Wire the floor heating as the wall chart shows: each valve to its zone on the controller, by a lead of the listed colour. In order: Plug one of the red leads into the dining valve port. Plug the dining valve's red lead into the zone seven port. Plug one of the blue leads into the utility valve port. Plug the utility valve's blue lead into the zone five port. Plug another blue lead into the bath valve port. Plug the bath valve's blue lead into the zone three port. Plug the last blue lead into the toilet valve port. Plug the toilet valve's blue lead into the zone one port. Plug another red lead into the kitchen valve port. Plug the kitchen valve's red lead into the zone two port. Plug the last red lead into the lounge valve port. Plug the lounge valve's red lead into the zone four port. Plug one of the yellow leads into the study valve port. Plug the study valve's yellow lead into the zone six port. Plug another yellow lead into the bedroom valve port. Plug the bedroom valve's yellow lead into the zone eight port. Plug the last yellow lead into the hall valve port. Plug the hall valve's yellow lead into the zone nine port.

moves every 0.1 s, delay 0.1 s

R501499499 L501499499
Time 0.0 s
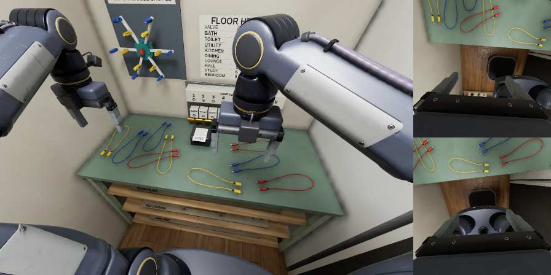C543 R520570311500600500599500483110e571532256 L424569338500600500598500483110e426534263

B503504500
B509513501
R499500500 B518525502
B526536504
B531544504
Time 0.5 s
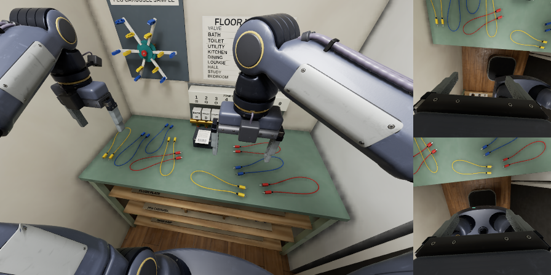C543 R520569312500600500599500483110e572532255 L424569338500600500598500483110e427534262

B533547504
L499500499 B532545504
B528539504
B521530503
B513518502
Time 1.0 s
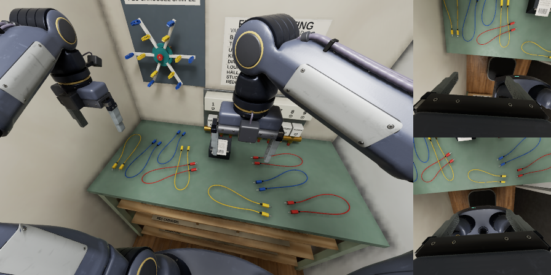C543 R520570311501600499599499483110e573532254 L425570337500600500598500483110e428534261

hold
hold
hold
hold
hold
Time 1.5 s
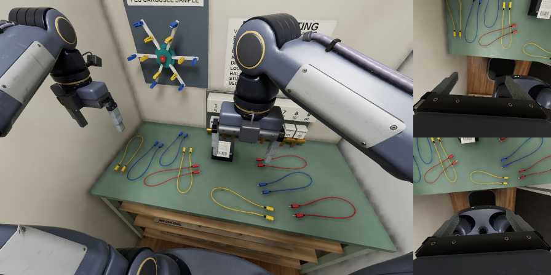C543 R520569311500600500599500483110e571532256 L424569338500600500598500482110e426534263

hold
hold
R508508508502495500460 L510505497502500500500
R516519519504490500460 L520512495504500500500
R525529529505485500460 L532517493505500499500
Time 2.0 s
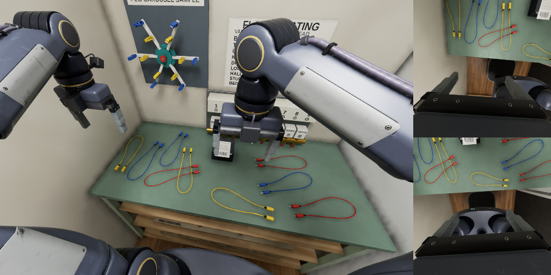C543 R522572314501600501599499488110e571532256 L427571337500600502598500483110e426534262

R530535536506481500500 L541522492506500499500
R532538541507479500500 L543524492506500499500
R533540542508478501500 L541523491506500499500
R533541543508478502460 L535518492506500498500
R531540542508478502460 L525513494504500498500
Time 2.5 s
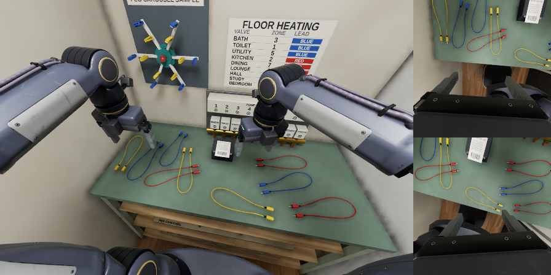C543 R538592335497599512597500524083e575533258 L447583334501599512599501483110e425535253

R530540542507478502460 L513507496502500499500
R530542543507477503462
R529542543507477504500
R529542542508476504500 L500499499
R529541540507476505500
